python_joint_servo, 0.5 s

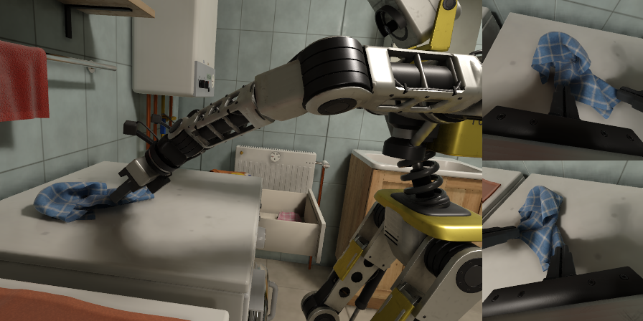R joints 77 21 -92 66 -121 36 32, 673 -56 892, 65 33 -68, 46 -89 0, 2. L joints 90 16 -119 63 -121 29 60, 688 71 892, 70 -22 -68, -29 -96 0, 2. Torso joints 405. Base. Camera 486 688 1120, -8 -97 -22, -99 7 8
right.servo_j([1.347, 0.374, -1.614, 1.151, -2.120, 0.621, 0.559])
right.gripper.move(0.002)
left.servo_j([1.579, 0.276, -2.070, 1.107, -2.106, 0.499, 1.056])
left.gripper.move(0.002)
torso.move(0.405)
base.move(0.000, 0.000, 0.000)

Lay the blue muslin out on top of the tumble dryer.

right.servo_j([1.390, 0.419, -1.599, 1.290, -2.215, 0.771, 0.755])
right.gripper.move(0.005)
left.servo_j([1.650, 0.342, -2.061, 1.226, -2.062, 0.566, 1.036])
left.gripper.move(0.004)
